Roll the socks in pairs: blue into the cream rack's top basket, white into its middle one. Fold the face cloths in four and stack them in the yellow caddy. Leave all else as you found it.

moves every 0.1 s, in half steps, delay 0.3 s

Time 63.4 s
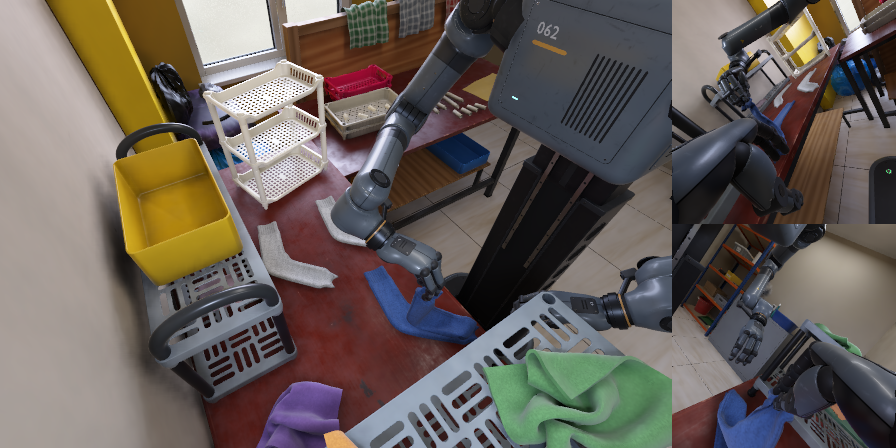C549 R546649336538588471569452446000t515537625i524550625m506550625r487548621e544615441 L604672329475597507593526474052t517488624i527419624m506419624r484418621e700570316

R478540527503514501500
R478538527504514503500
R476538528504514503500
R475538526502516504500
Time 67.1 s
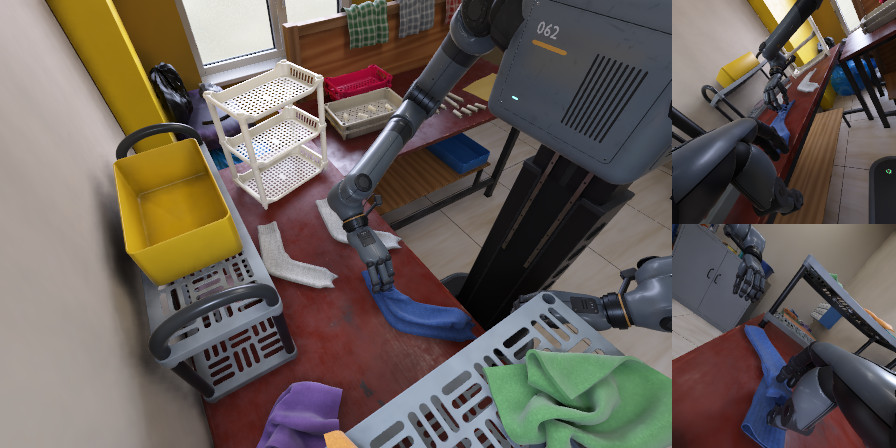C549 R525678360514595471541468415054t517510624i527581626m506583625r485580622e558613459 L604672329475597507593526474052t517488624i527419624m506419624r484418621e700570316

R495486509508500503500
R495486509506502504500
R498484510506502504500
R498482510506502504500
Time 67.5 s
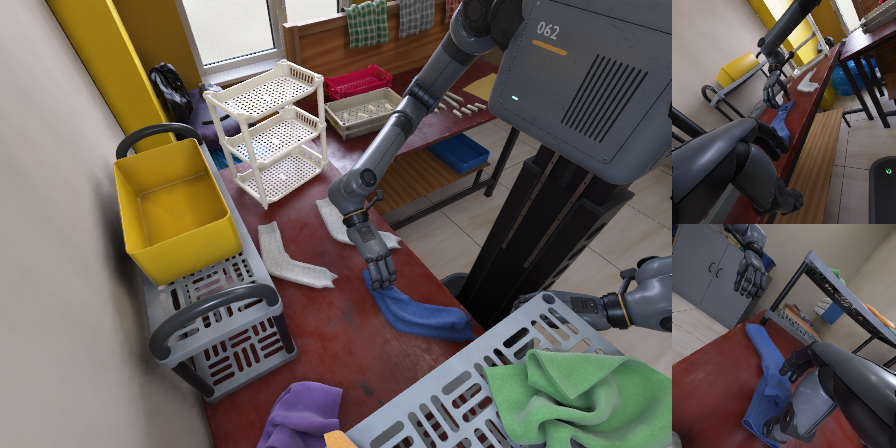C549 R524675362511596476541473413062t517507624i527586625m506586625r484586621e557612461 L604672329475597507593526474052t517488624i527419624m506419624r484418621e700570316

R497480508505502502500
R497480508505500502500e503496505
R497480508505500502500
R498484505505500502500
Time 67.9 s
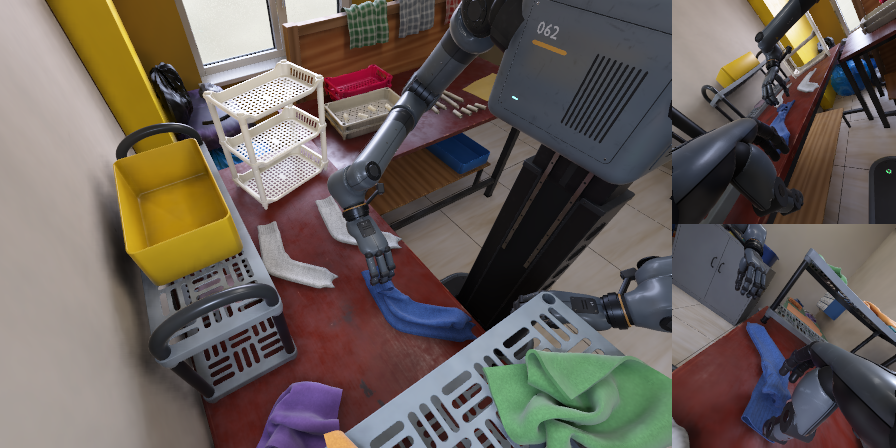C549 R523672364508598480540478411062t517507624i527586625m506586625r484586621e557610464 L605672329475597507593526474052t517488624i527419624m506419624r484418621e700570316

R497488504
hold
hold
R500500500
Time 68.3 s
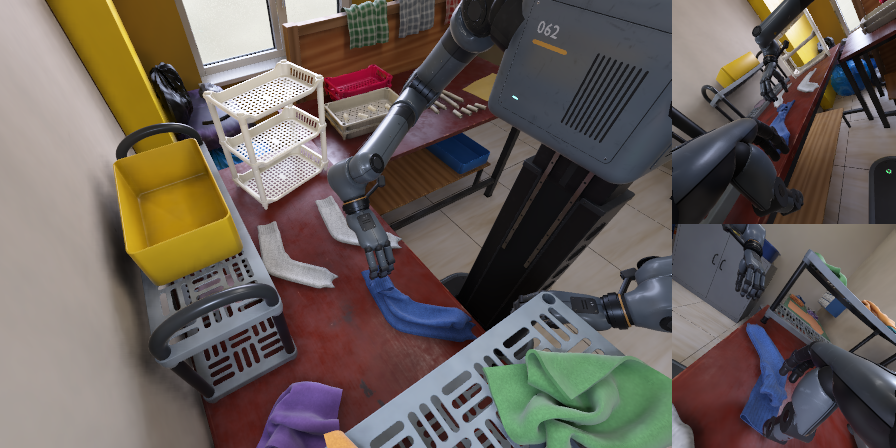C549 R523668366507598484540482410062t517507624i527586625m506586625r484586621e557609465 L605672329475597507593526474052t517488624i527419624m506419624r484418621e700570316

hold
Rt500503500i500497500m500497500r500497500
R501504502503502501500t500509500i499492500m500492500r501491500
R501508502t500512500i499488500m500488500r501488500
R501514502503500501500t500512500i499488500m500488500r501488500
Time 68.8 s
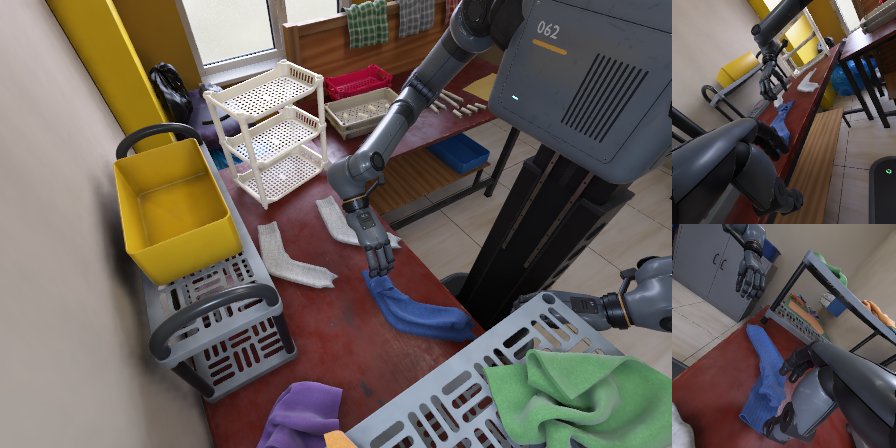C549 R522668366507598484540482410062t517507624i527586625m506586625r484586621e557609465 L604672329475597507593526474052t517488624i527419624m506419624r484418621e700570316

R501518502504500503500t500510500i499488500m500487500r501489500
R501518502505500502500t500510500i499495500m500494500r501494500
R503518501505500502500t500508500i499494500m500494500r500496500
R503520501505500502500t500501499m500498499r500496500
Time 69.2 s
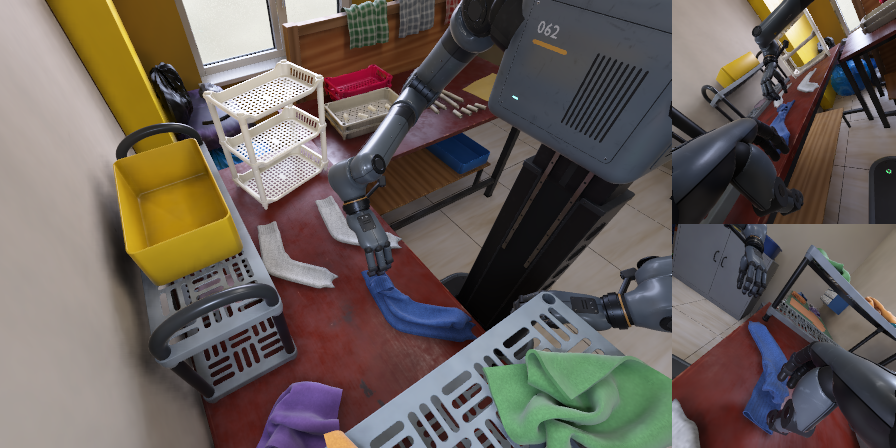C549 R522670366506599486540485409034t517520624i526571625m506571625r485572621e557610465 L604672329475597507593526474052t517488624i527419624m506419624r484418621e700570316

R503520501504500503500t501505498i499493499m500495499
R503520501504500503500t501500500i500499500m500499500
R503520501505500502500t501506499i500497499m500498500
R502520499t500498501i500502500m500501500
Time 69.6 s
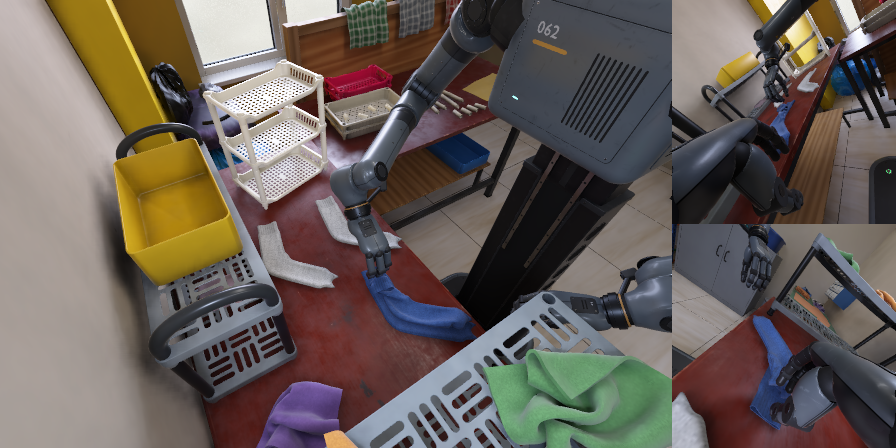C549 R523675367505599490540489409022t517526623i525565625m506566624r486566621e557610463 L604672329475597507593526474052t517488624i527419624m506419624r484418621e700570316

R502520499504500503500t499500501m500501500
R501518497504500503500
R503518496504500503500
R501514497
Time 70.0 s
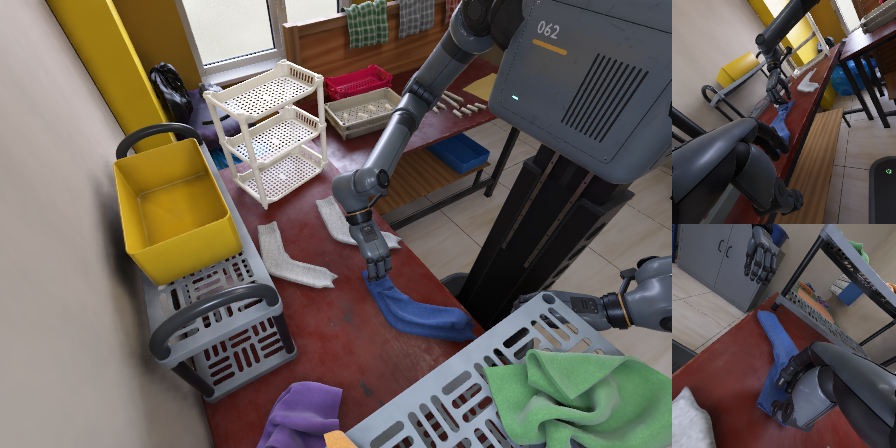C549 R523679367503600493540492409020t517528623i525565624m506565624r486565621e557611462 L604672329475597507593526474052t517488624i527419624m506419624r484418621e700570316

R502510499
R500506500
R500504500502500499500
hold
